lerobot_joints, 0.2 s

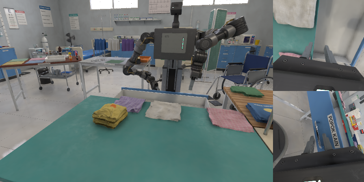R joints 1 37 -114 112 69 -6 -64, 174 -92 700, 70 59 -39, 49 0 87, 28. L joints 107 24 -122 104 -53 6 75, 534 155 910, 8 -15 -99, -99 7 -9, 40. Torso joints 719. Base. Camera 1576 63 1277, -89 -25 -37, -27 96 0
{"right_j1.pos": 1.1, "right_j2.pos": 36.8, "right_j3.pos": -114.3, "right_j4.pos": 111.9, "right_j5.pos": 69.3, "right_j6.pos": -6.5, "right_j7.pos": -64.1, "right_grip.pos": 25, "left_j1.pos": 106.8, "left_j2.pos": 23.7, "left_j3.pos": -121.6, "left_j4.pos": 104.4, "left_j5.pos": -53.4, "left_j6.pos": 6.3, "left_j7.pos": 75.1, "left_grip.pos": 36, "t1.pos": 719.2, "forward.pos": 0.0, "left.pos": 0.0, "turn_left.pos": 0.0}

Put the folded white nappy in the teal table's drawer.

{"right_j1.pos": 2.7, "right_j2.pos": 40.3, "right_j3.pos": -115.2, "right_j4.pos": 119.9, "right_j5.pos": 67.4, "right_j6.pos": -8.0, "right_j7.pos": -66.8, "right_grip.pos": 25, "left_j1.pos": 106.8, "left_j2.pos": 23.7, "left_j3.pos": -121.6, "left_j4.pos": 104.3, "left_j5.pos": -53.4, "left_j6.pos": 6.3, "left_j7.pos": 75.1, "left_grip.pos": 36, "t1.pos": 719.3, "forward.pos": -0.2, "left.pos": 0.0, "turn_left.pos": 0.0}
